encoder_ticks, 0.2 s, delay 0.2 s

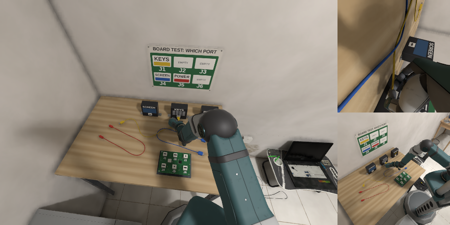R joints -53 58 102 -43 -71, 479 513 23, 83 16 -53, -21 98 -4, 0, tips 18 36 106, 20 51 106, 7 44 68. Torso joints 686. Base. Head 38 51. Camera -1 220 783, 50 39 -77, 61 -79 0
1445,2702,3210,1557,1241,0,18,36,106,20,51,106,7,44,68,686,0,0,2048,2480,2623

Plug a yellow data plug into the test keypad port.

1451,2710,3188,1571,1240,0,18,39,105,20,48,106,6,44,68,686,0,0,2048,2479,2623
